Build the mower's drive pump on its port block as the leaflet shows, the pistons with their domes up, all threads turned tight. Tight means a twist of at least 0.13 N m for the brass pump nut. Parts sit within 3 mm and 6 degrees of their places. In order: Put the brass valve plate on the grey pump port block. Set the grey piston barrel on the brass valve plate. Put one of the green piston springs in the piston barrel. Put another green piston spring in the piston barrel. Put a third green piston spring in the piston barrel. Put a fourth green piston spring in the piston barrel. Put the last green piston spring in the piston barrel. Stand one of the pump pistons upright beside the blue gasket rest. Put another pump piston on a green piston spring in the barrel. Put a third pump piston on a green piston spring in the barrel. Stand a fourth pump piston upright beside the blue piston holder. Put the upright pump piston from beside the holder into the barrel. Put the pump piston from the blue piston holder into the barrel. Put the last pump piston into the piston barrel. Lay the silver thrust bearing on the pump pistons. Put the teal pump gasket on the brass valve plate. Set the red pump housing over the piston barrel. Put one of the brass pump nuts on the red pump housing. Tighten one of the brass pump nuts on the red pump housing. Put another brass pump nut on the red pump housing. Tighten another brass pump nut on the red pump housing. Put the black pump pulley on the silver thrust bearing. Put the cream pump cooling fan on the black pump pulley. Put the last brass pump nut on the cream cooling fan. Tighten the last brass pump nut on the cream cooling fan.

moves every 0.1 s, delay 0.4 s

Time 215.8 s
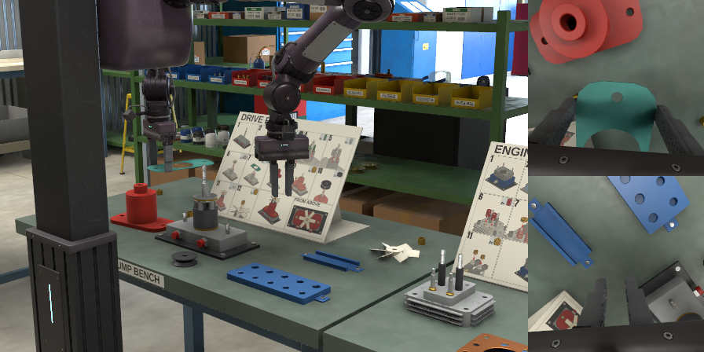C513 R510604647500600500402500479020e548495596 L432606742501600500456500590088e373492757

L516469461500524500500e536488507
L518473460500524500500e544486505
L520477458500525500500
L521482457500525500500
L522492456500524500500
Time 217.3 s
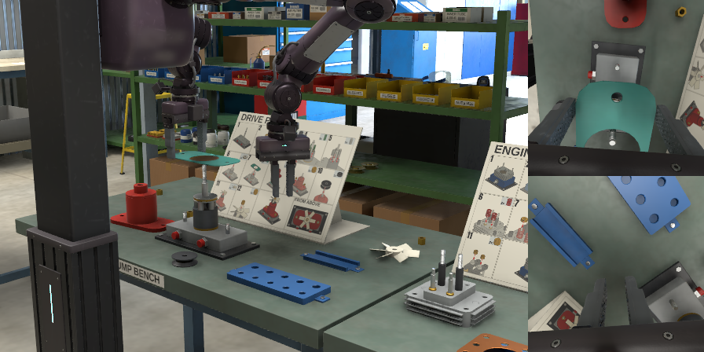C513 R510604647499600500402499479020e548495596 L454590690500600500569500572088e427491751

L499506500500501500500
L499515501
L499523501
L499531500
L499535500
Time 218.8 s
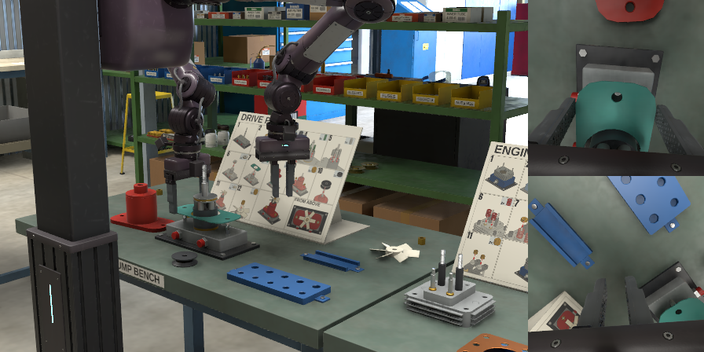C513 R510604647499600500402499479020e548495596 L454625690500600499569501572088e427513746

L499507499
L499503500
hold
hold
L498500500500500500513
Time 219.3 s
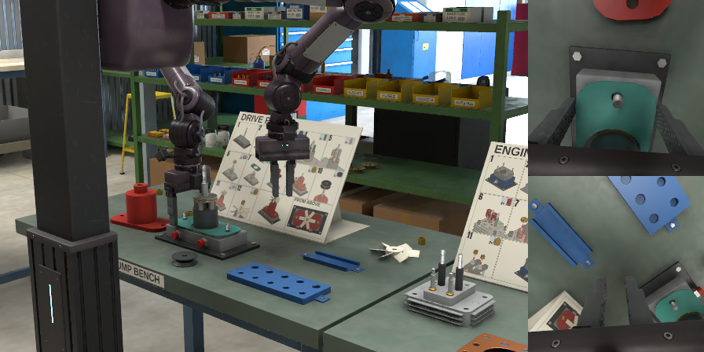C513 R510604647499600500402499479020e548495596 L455632690500600499569500572088e426518745

hold
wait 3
L499500500
L499498500
L498495500
L495488503
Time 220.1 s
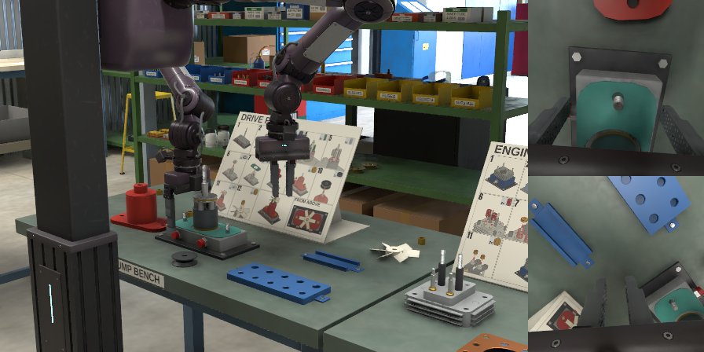C513 R510604647499600500402499479020e548495596 L454632690500600500569500572101e426518744

L491479508
L484473514500500500460
L477471520500500500460
L471473525500499500460e456481521
L467478529500498500461e447483518
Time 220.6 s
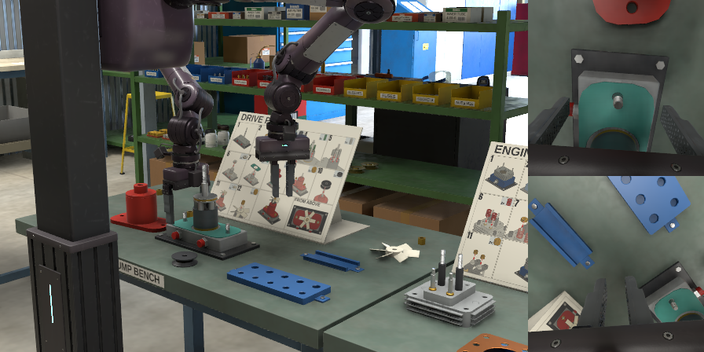C513 R510604647499600500402499479020e548495596 L453627692500600500569500572101e423515747

L464483531500498500500e438486513
L463487533500498500500e431489506
L463491532e431489499
L465493530500499500500e439487493
L471495525e450490490
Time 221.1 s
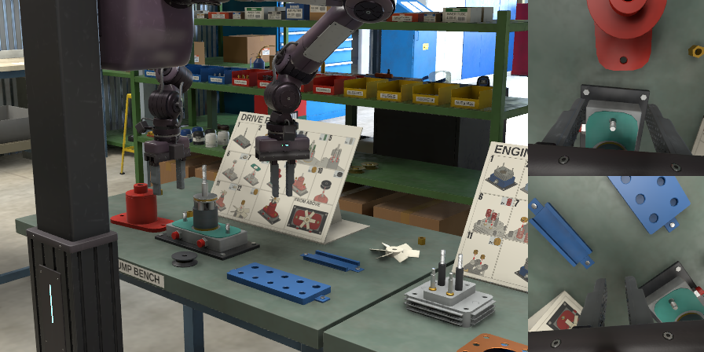C513 R510604647499600500402499479020e548495596 L438613707500600500568500574061e398504758

L480497517501499501500e466497491
L489498509e483499495
L496499503e495499499
Le501500501
hold
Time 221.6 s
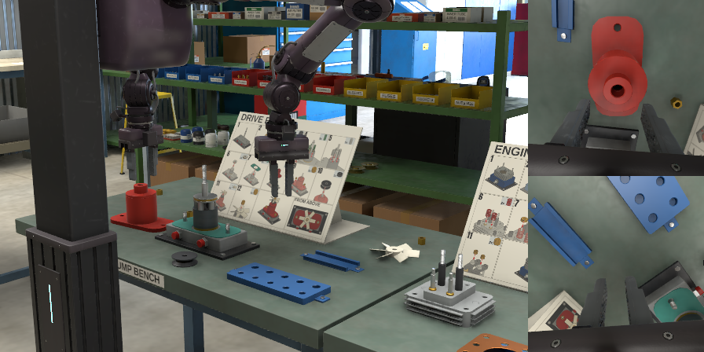C513 R510604647500600500402500479020e548495596 L421610721500600500566500575056e368499755

hold
L499503499
L499508499
L499513499
L500517499
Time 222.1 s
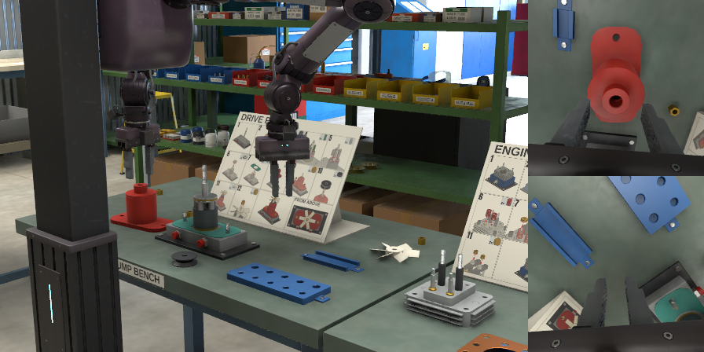C513 R510604647500600500402499479020e548495596 L421610722500600500566500575056e366499754

L500516499
L500513499500499499500
L499508499
L499504499
hold
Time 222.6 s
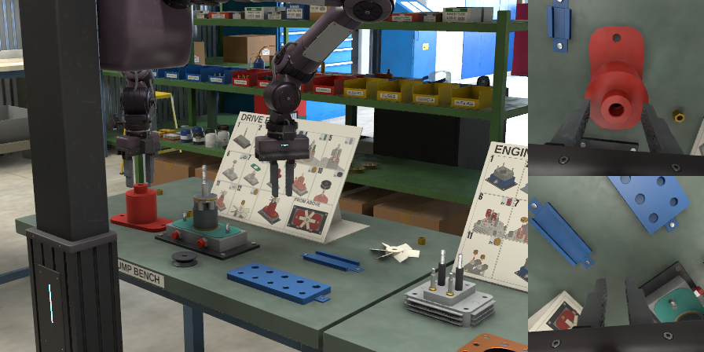C513 R510604647500600500402500479020e548495596 L421617722499600500566500575056e369503755

hold
L499500500500500500467
hold
L499499499
hold
hold
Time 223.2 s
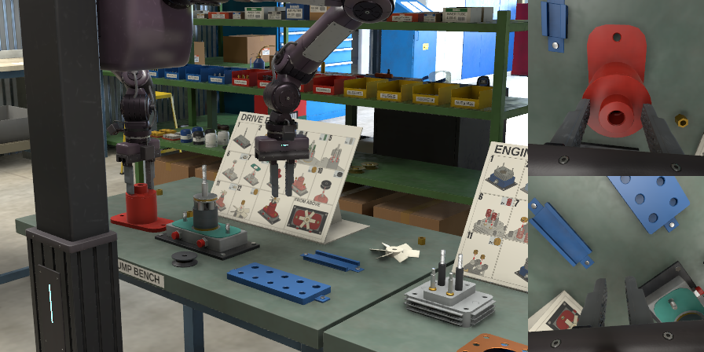C513 R510604647500600500402500479020e548495596 L421620722500600500565500576056e369504754

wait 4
L500499499
hold
hold
L501494498
L501488498
L504476496500501500500
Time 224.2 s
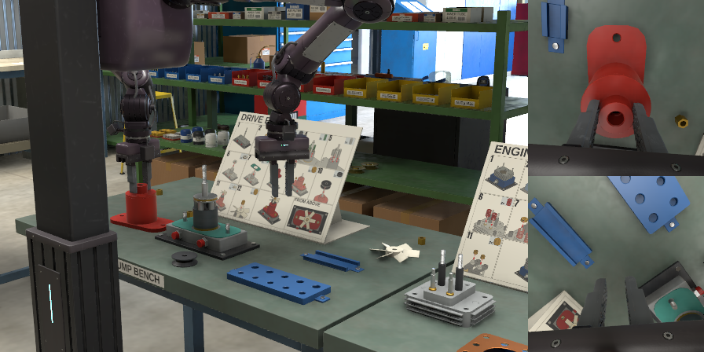C513 R510604647500600500402500479020e548495596 L421620722500600500565500576035e369504754

L506463493e501486502
L511454490500501499500e504483503
L514452486500502499500
L517452483500502500500
L519453482500502500500
L522454481500502499500e535484509
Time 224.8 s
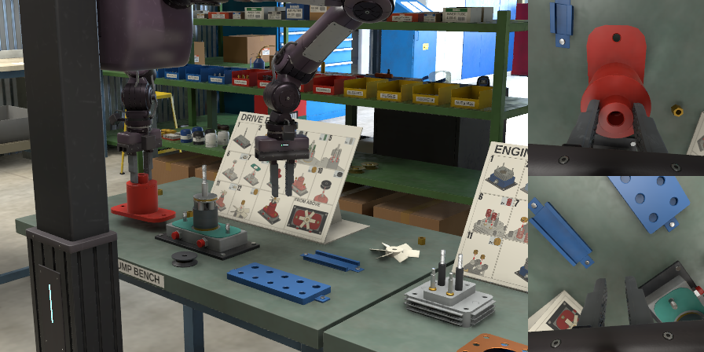C513 R510604648500600500402500479020e548495596 L423608720500600500566500575035e369498755

L524457478501502499500e548473510
Re500497503 L525459475501502500500e558461505
L528462473500502499500e561451496
L529468471500502500500e559451489
L532472469500502499500e555463483
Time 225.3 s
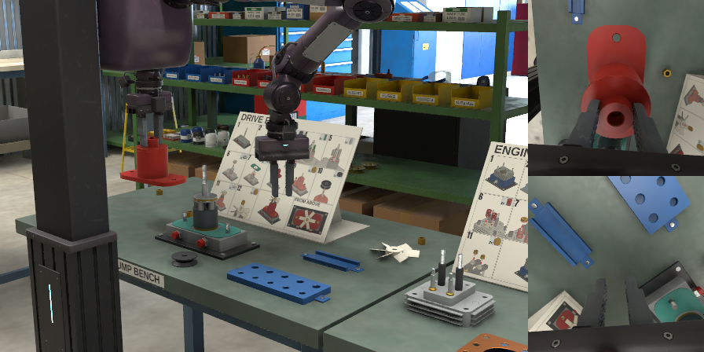C513 R510605647500600500402500479020e548496596 L433583711500600499569500573035e386490760

L535479467500503499500e553480480
L535487466e551484476
L534497467499502499500e548486471
L530505470e541497474
L521507479500501499500e529505482
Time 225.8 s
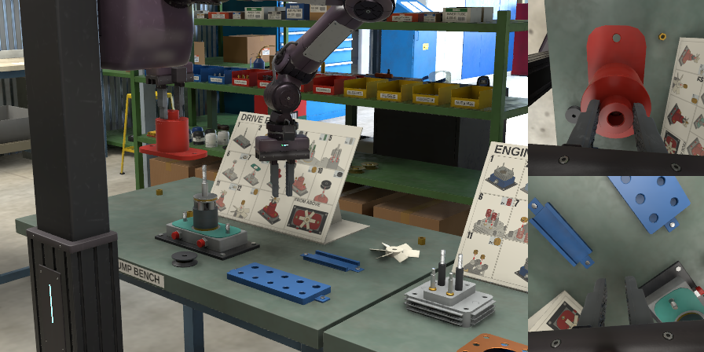C513 R510604647500600500402499479020e548495596 L449566696500600500571500570035e418469753

L512506488e517506489
L504503496e506503496
L499499499e501501499
Le499500500
hold
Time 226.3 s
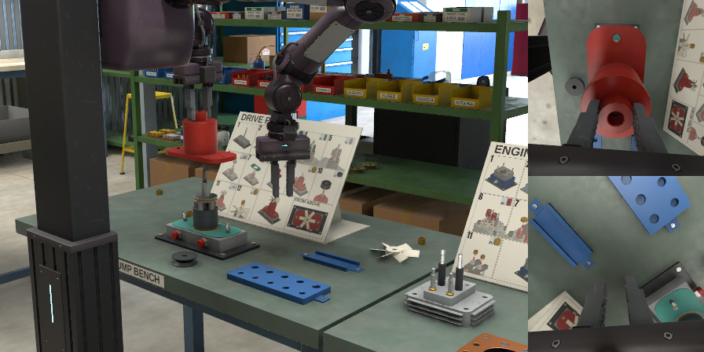C513 R510604647499600500402499479020e548495597 L465567681500600501573500568035e438467741

L499498499
L499501500500501500500
L498505500
L497514501
L497523501
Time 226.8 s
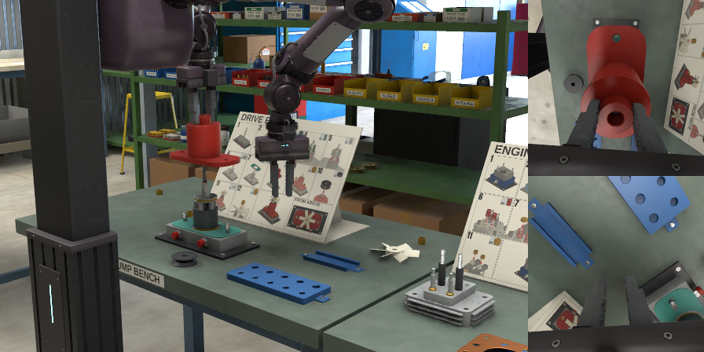C513 R510604647500600500402500479020e548495596 L465568680500600500573500568035e439468741

L497530500e508519498
L499533499e510521495
L498534499e509523495
L498534500e507523496
L498531500e506522497
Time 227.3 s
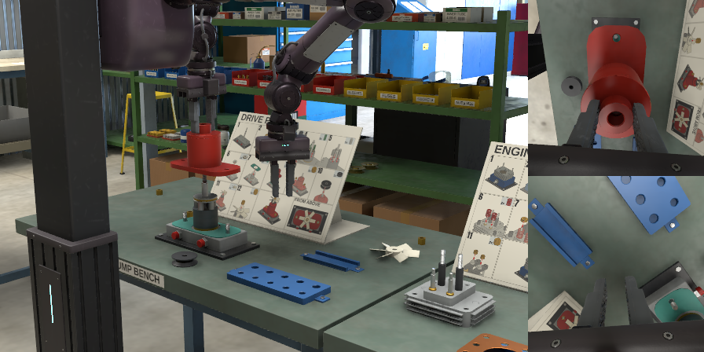C513 R510604647500600500402499479020e548495596 L465577681500600500574500567035e442475740

L498528500e504519498
L498521500e503513497
L498514500
L499511499
L498512499
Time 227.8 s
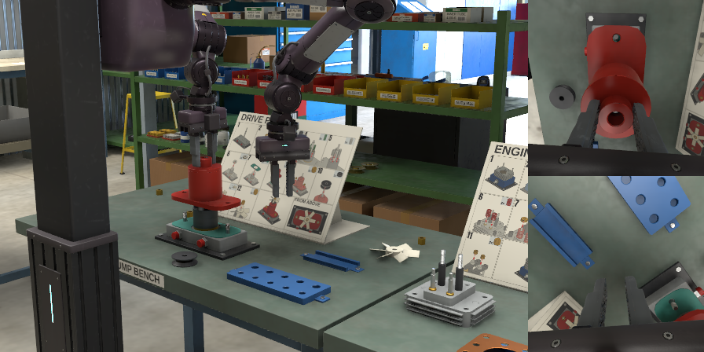C513 R510604647499600500402499479020e548495597 L465597680500600500574500567035e446487738

L499512500
L499509500
L498505500
L498502499
hold
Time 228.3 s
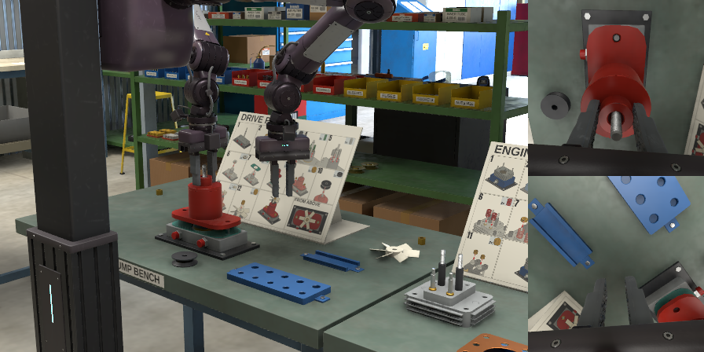C513 R510604647499600500402499479020e548495596 L465606680500600500574500567035e447493736

hold
L499500500500500500512
hold
hold
hold
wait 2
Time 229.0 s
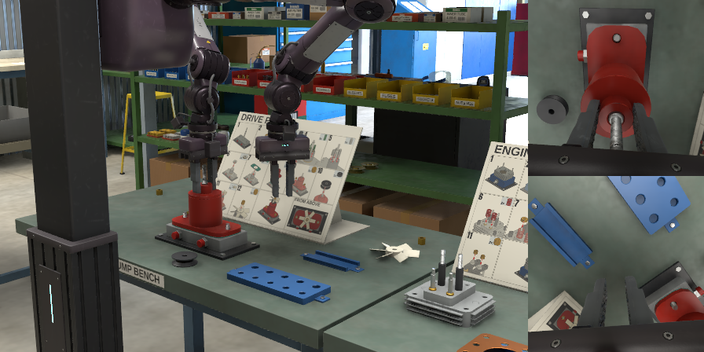C513 R510604647500600500402499479020e548495596 L465609680500600500574500567035e447495736

L498499500
L498494500
L498486500
L499475500
L499466501e496476505
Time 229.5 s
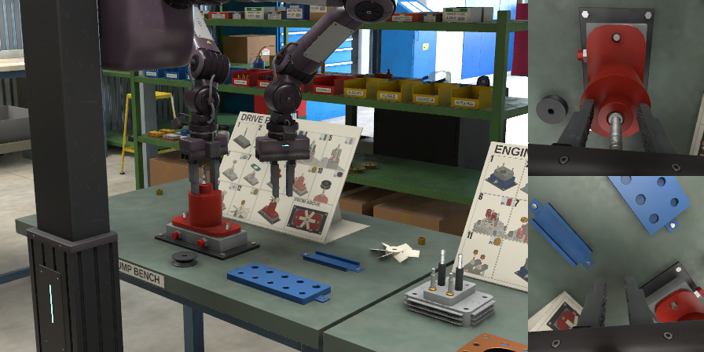C513 R510604647499600500402499479020e548495596 L465609680500600500574500567047e447495736

L497464506500499500500e492473508
L495468513500498500487e484475514
L492483525500495500500e478483517
L489499536500493500500
L487513542500493500500
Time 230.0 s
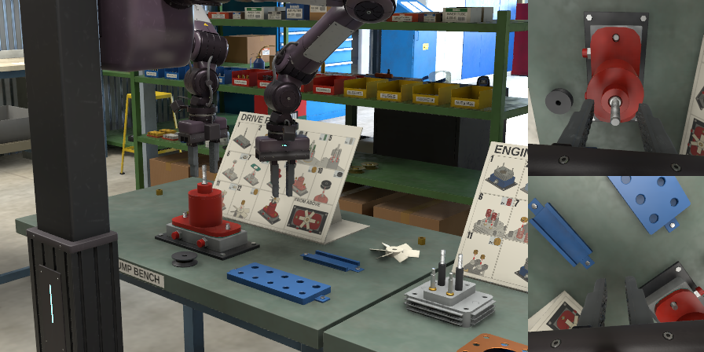C513 R510604647499600500402499479020e548495596 L465595681500600500574500568047e444485739

L487521544500493500500
L487526542500492500500e462522522
L488528541500492500500e456531521
L487530540500492500500e457532515
L488532538500492500500e463530509
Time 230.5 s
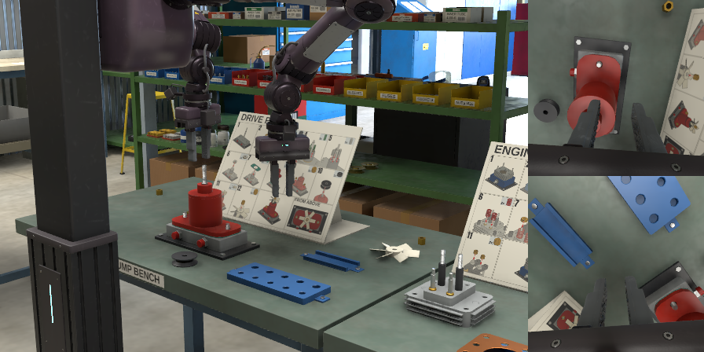C513 R510604647500600500402499479020e548495596 L460596701500600500565500576034e429482750

L489533537501492499500e467529504
L489535535501492499500e475524501
L490535532500493500500
L492533528500494500500e491519497
L495524520500495499500e490518497
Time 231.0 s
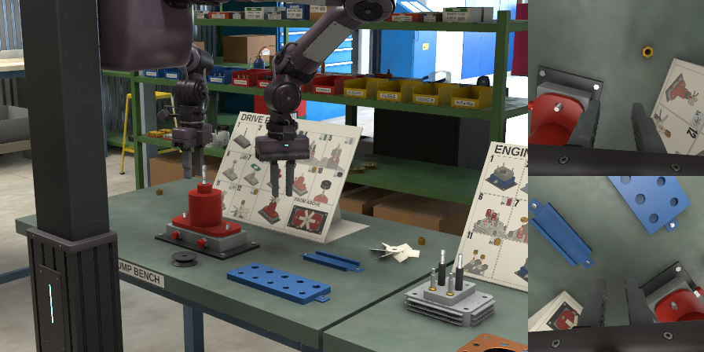C513 R510604647500600500402500479020e548495596 L455614723500600500553500585034e407498758

L496515512500496499500e494513497
L498506505
L499501501
hold
hold
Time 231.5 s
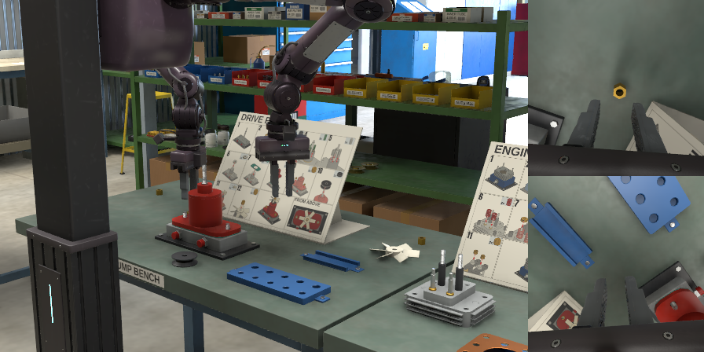C513 R510604647500600500402499479020e548495596 L451629736500600499543501590034e401508757

L500503499
L500507499
L499513499
L499516500
L499516499
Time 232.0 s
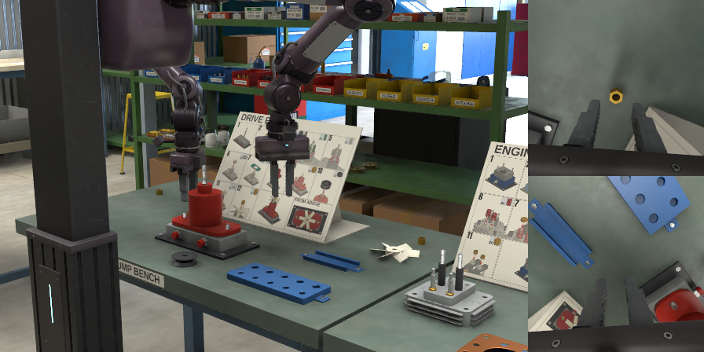C513 R510604647500600500402499479020e548495596 L451630736500600500543500590034e401508756

L499513499
L499508499
L499503500
hold
L499500500
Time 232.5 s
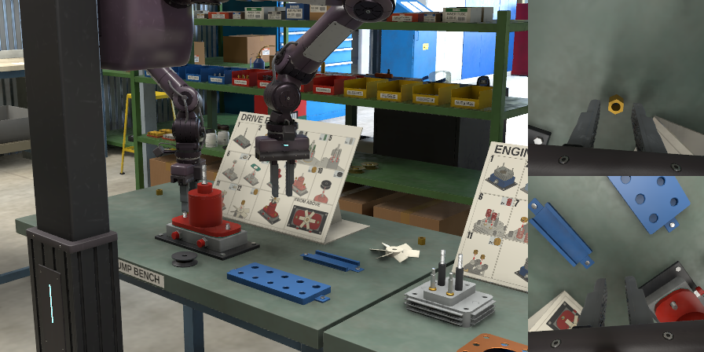C513 R510604647500600500402499479020e548495596 L451638736500600499543501590034e403513754

L499500500500500500473
hold
hold
hold
hold
hold
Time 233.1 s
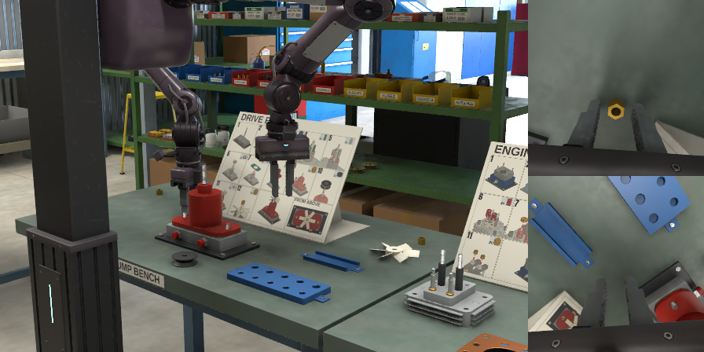C513 R510604647500600500402499479020e548495596 L451639736500600499543500590032e403514754

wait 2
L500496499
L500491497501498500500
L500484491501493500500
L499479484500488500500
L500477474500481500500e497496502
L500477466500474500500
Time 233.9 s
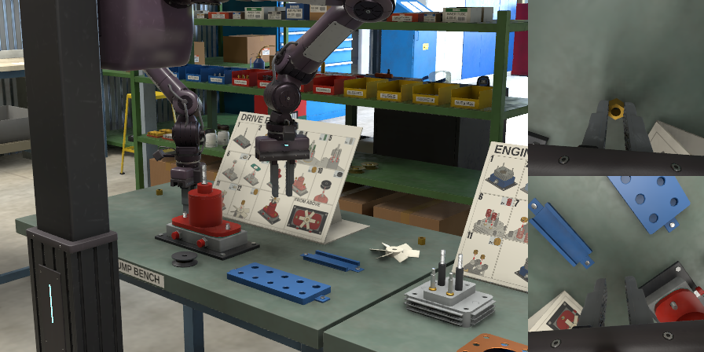C513 R510604647500600500402499479020e548495596 L451638736500600500543500590016e403513754

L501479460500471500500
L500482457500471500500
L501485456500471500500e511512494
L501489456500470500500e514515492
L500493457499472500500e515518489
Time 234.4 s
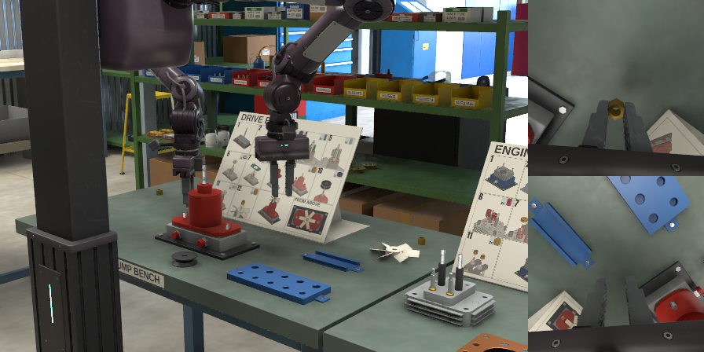C513 R510604647500600500402499479020e548495596 L451627723500600500509500600016e400513755

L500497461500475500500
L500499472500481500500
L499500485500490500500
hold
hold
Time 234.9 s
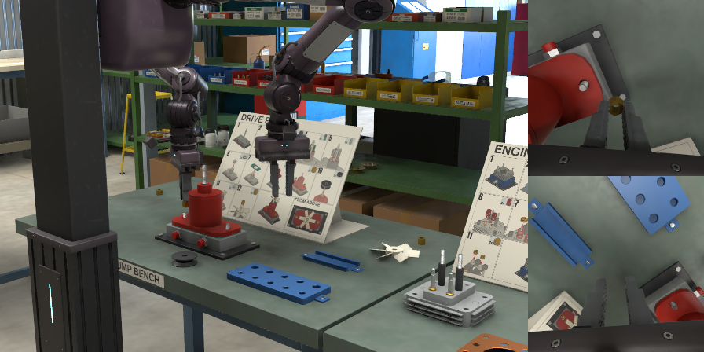C513 R510604647500600500402499479020e548495596 L452621700500600500457500590005e407522750

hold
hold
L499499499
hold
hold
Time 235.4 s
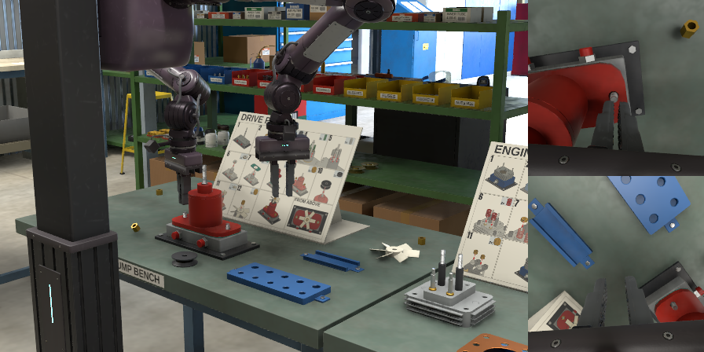C513 R510604647500600500402499479020e548495596 L452621694500600500445500584005e408524748

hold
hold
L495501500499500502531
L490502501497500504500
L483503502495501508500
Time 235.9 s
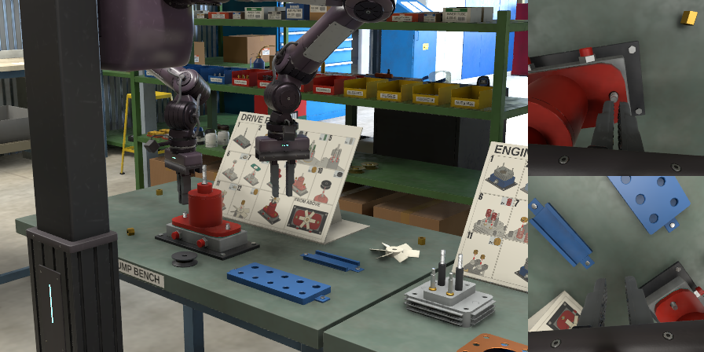C513 R510604647499600500402499479020e548495596 L452621694500600500445500584005e408524748

L477504502492502512500
L473505502491503514500
L472505503491503515500
L472506503490503515500
L473507503490502515500e510498499
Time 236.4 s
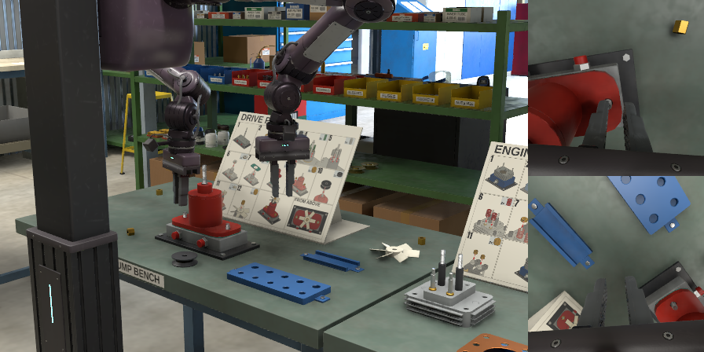C513 R510604647499600500402499479020e548495596 L447622694491599495446500584030e407524749

L473508503491502516500e518496498
L475508503492503516500e521499495
L475510502492503515500e523502492
L476511502491503515500e526504488
L478512502492502515500e527508483
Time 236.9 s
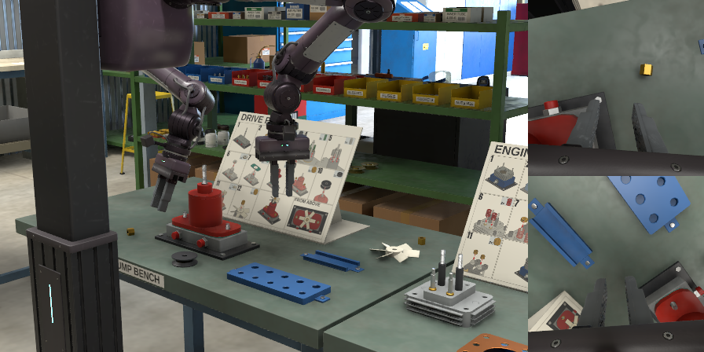C513 R510604647500600500402500479020e548495596 L432626696463590479451500587036e410524748

L481511502493502514500e525512480
L486509501495502510500e518511483
L492506501497501506500e514507487
hold
L498500500
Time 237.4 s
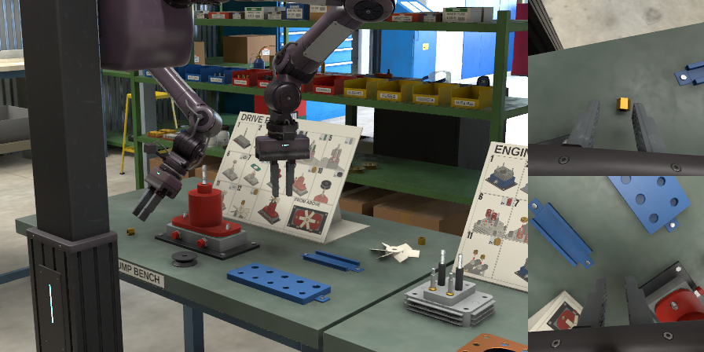C513 R510604647500600500402499479020e548495596 L420632698437571468455500589036e422527741

hold
hold
hold
hold
L498500500
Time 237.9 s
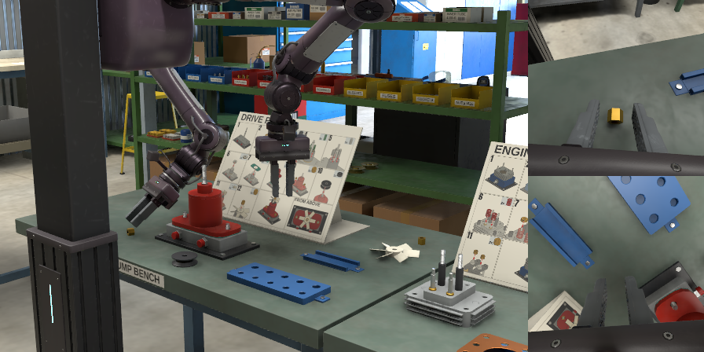C513 R510604647499600500402499479020e548495596 L417634698431564466456500590036e425529738

L498501501
hold
hold
hold
hold
L499499499500499501500
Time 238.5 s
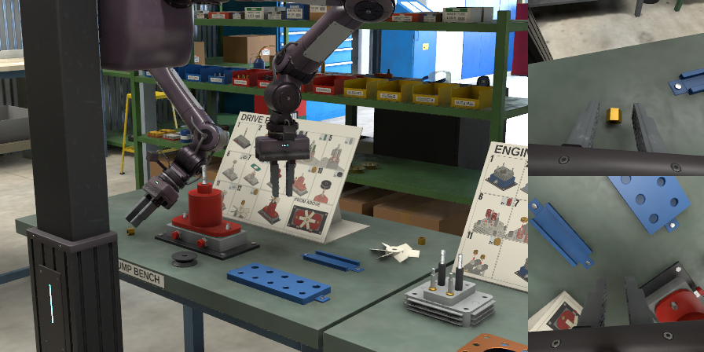C513 R510604647499600500402499479020e548495596 L417634699431565467456500590036e425529738

L499502499500498501500
L499505500500497500500
L499507500
L499508500
L499509499
L499508499
L499506500
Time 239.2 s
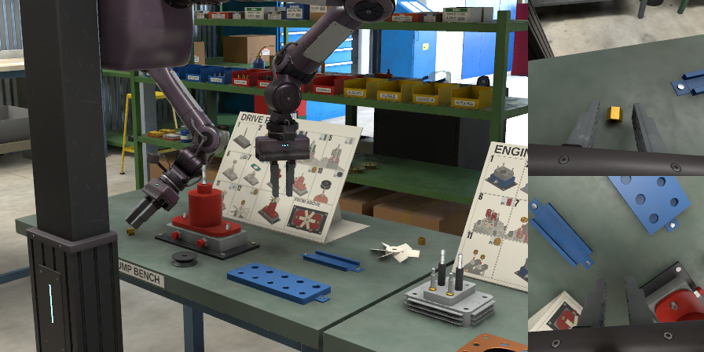C513 R510604647499600500402499479020e548495596 L417636699432564464453500588036e425530736

L498503500
hold
L499500500
hold
L499500499500500500477
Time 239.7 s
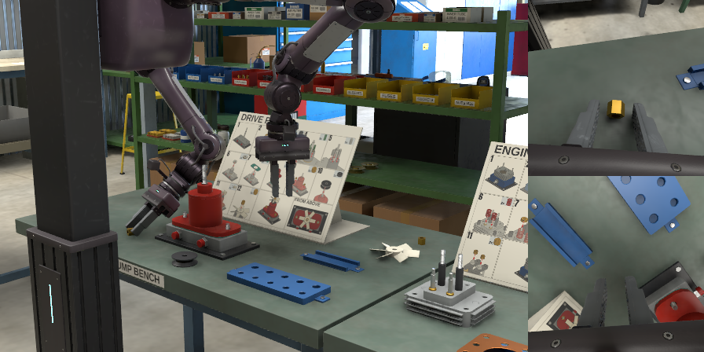C513 R510604647499600500402499479020e548495596 L417640699432564464454500589036e426533733

hold
hold
hold
hold
hold
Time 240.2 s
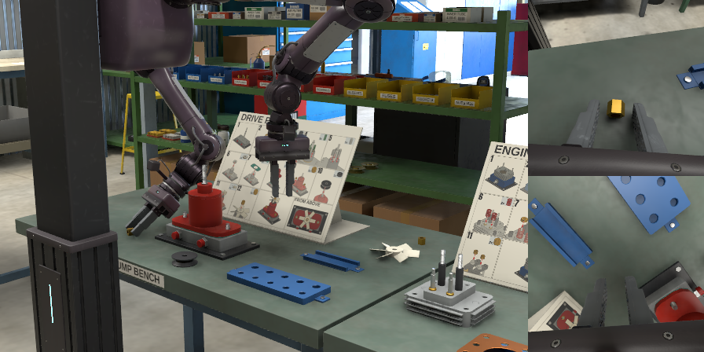C513 R510604647499600500402499479020e548495596 L417640698432564464453500588030e426533733

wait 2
L499496500
L499492500
L498488501501500498500
L497486501502500495500
L498490501504500491500
L499495500507500487500
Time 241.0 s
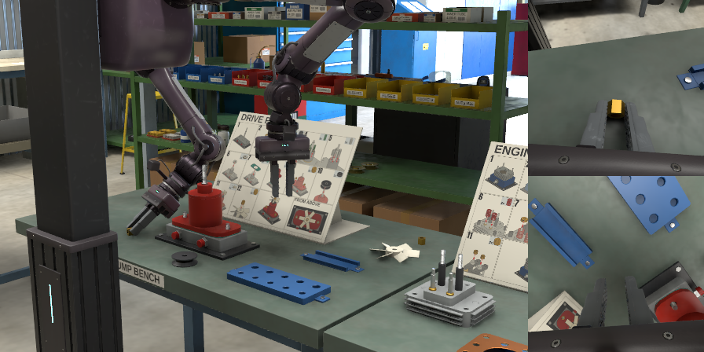C513 R510604647499600500402499479020e548495596 L417639698432564464453500589019e426532734

L499498499508500485500
L499499500508500484500
L499500500508500484500
L499500500509500484500e469494510
L499500500509500484500
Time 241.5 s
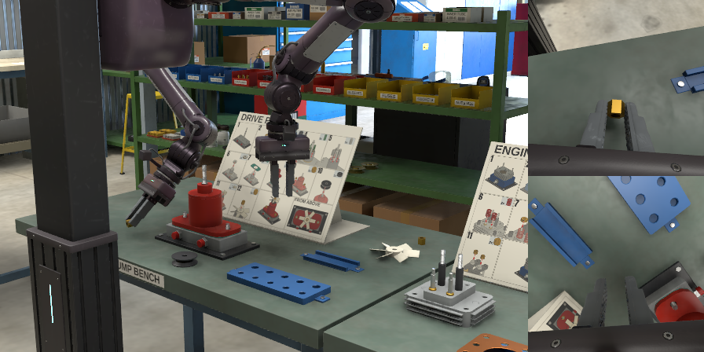C513 R510604647499600500402499479020e548495596 L417634699443577470454500589019e414525746

L499500499508500484500
L500500499508500484500e468497504
L499500499509500483500e462500501
L499500499509500483500
L499500499508500484500e464496498
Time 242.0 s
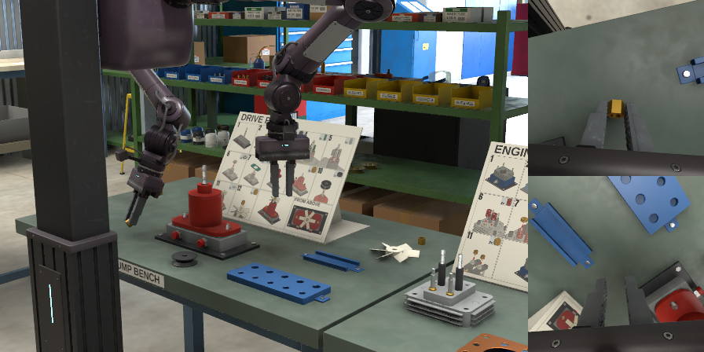C513 R510604647500600500402499479020e548495596 L417634699469594484454500589019e399520752

L500500499508500484500e462496496
L499500499508500483500e465497493
L500500499508500484500e473499493
L500500500508500484500e483503493
L500500500509500484500e491510492
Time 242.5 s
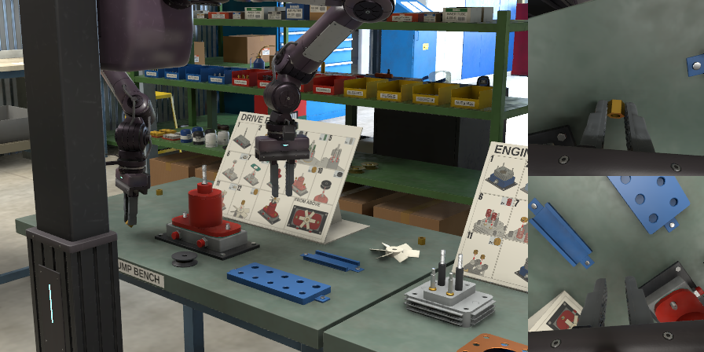C513 R510604647500600500402500479020e548495596 L417634698499600499454500589019e379520751

L500500500509500484500e495517489
L500500500509501484500e497522485
L500499500509501483500e496525482
L500500499509501483500e493525479
L500502498509500484500e492524477
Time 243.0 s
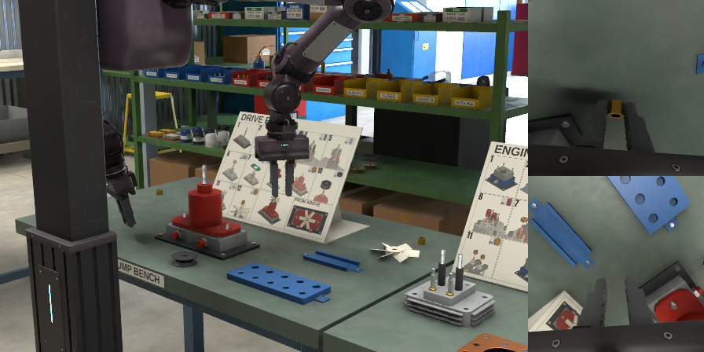C513 R510604647500600500402500479020e548495596 L417634699528595514453501588019e370523747

L501505499507500488500e493519479
L501509498504501493500e496514485
L501511498502501496500e498509490
L501510499e498506493
L500507499e496503495
